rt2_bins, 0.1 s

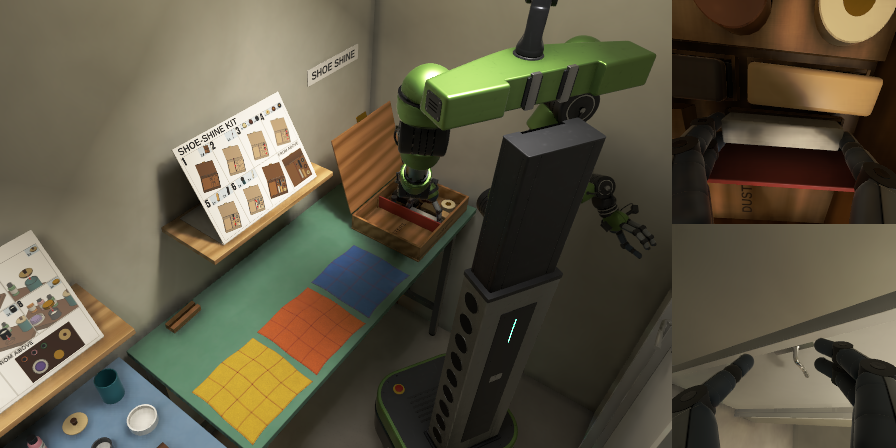R -138 -489 1091, -94 -16 -29, -32 27 91, 66, tips 0 -42 145, 12 41 147, -12 41 146. L 474 -89 881, 0 0 -100, -87 -50 0, 121, tips 0 68 146, 12 -70 146, -12 -70 147. Base. Camera -888 858 2240, 70 -29 -66, -38 -92 0

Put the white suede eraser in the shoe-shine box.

0 128 128 128 128 128 128 122 128 128 128 128 128 128 128 128 128 127 128 127 128 128 128 41 128 128 128 128 128 128 128 128 128 128 128 128
